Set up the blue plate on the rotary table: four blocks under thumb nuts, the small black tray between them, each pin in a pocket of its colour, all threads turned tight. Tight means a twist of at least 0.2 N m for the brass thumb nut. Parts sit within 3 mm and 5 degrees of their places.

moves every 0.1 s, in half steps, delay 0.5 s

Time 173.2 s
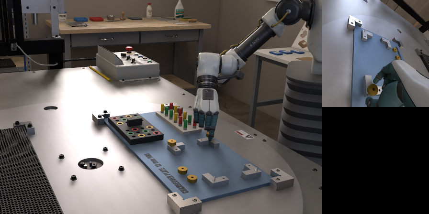C519 R543619539501600500494500400020t515522624i515571626m507544569r490541562l478539556e565593637

R490498540i500495499r500499501
R514498541i500493499l500499501
R537496532i501492499
R548496508i501494499
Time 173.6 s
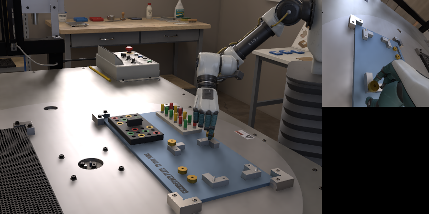C519 R542620542500600499494499400022t515523624i515575626m506544574r490541565l478540558e561589643

R547498482
R528498461i500501500
R506498454i500504501
R482498461i500504501
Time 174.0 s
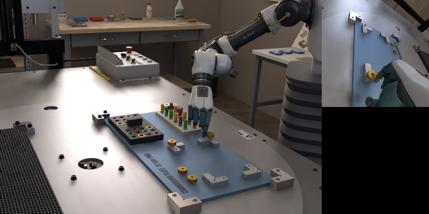C519 R541620549500600500493499400020t515523624i514572625m506544574r490540566l479539559e555576654

R467500474i499507502
R460500494i498509502
R457500514i498505501
R470498533i498500499
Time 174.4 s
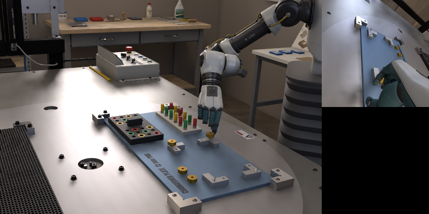C519 R548620546500600499494499400017t515523624i516565624m506544574r490540566l478539559e563589646

R490496542i499497499
R516496539i499496499
R537496528i500496500
R546496504
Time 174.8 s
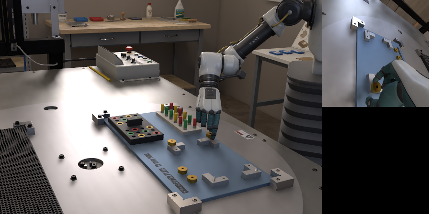C519 R543620542500600499494499400022t515523624i516576626m506544574r490540566l478539559e561588643

R547498480i501497500
R528498461
R508500454i500503500
R484498459i500506501
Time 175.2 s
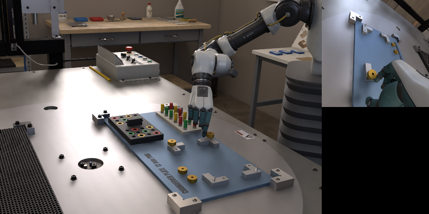C519 R541620549500600500493500400022t515523624i514575625m506544574r490540566l478539559e555576653

R467500472i499509501
R458498492i498510501
R455500512i497507501
R470498531i498500500
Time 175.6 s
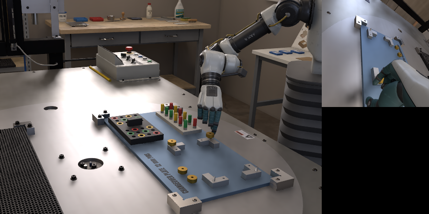C519 R548620548500600499493499400017t515522624i515566625m506544574r490540566l478539559e561586650

R490498540i499497500
R518494539
R537494528i501496500
R546496504i502494499
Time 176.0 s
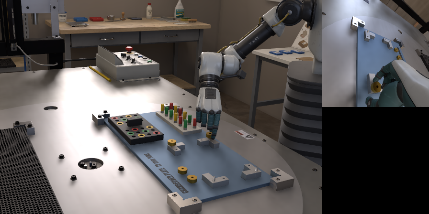C519 R543620542500600499494499400022t515523624i515576626m506544574r490540566l478539559e561588643

R547498478i501496499
R528498459
R506498454i500503501
R482500461i500505501
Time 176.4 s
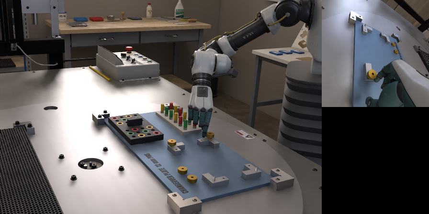C519 R541620550500600500493500400022t515523624i513576626m506544574r490540566l478539559e555576654

R467500472i499507502
R458500492i498509502
R455500512i498506501
R470500531i498500500
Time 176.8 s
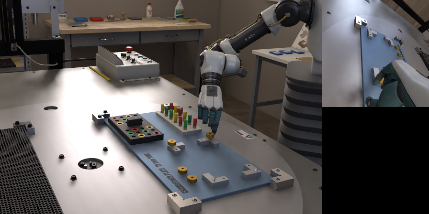C519 R548619546500600499493499400017t515522624i516566624m506544574r490540566l478539559e563589646

R490496540i499497499
R518494539i499496499
R537494528i500496499
R548498504i501496500
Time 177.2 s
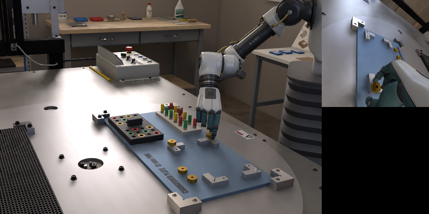C519 R544620542500600499494499400021t515523624i516575626m506544574r490540566l478539559e563590642

R545500478i501498500
R526500459
R504498454i500503501
R484498461i500506501
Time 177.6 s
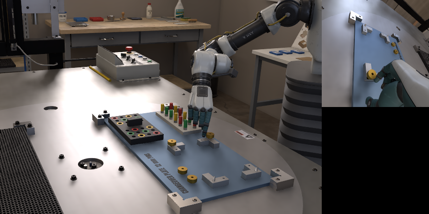C519 R541620550500600500493500400021t515523624i514574625m506544574r490540566l478539559e555576654

R469500472i499508501
R458498492i498509501
R455498512i498507501
R470498531i498500500
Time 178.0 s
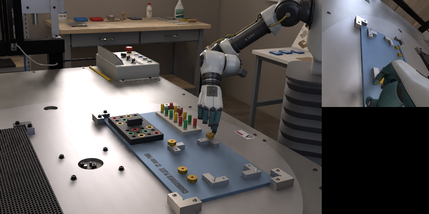C519 R548620546500600499494499400016t515523624i516564624m506544574r490540566l478539559e563589646

R490498540i499497500
R516496537i499496499
R537496528i500495499
R548496504i501494499
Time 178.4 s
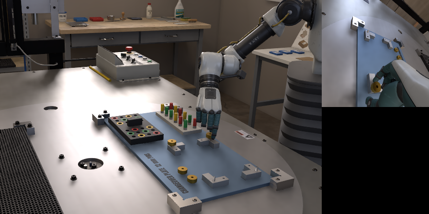C519 R543620542500600499494499400022t515523624i516577626m506544574r490540566l478539559e561588643

R545498480i501496500
R526498461
R504500454i500501501
R484498461i500505501
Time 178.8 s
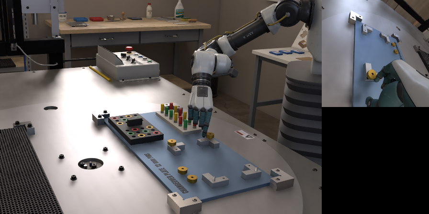C519 R541620549500600500493500400022t515523624i514576626m506544574r490540566l478539559e555576654

R469498468i499509501
R471498475i498511501
R477500477i497510501
R493502484i497503500
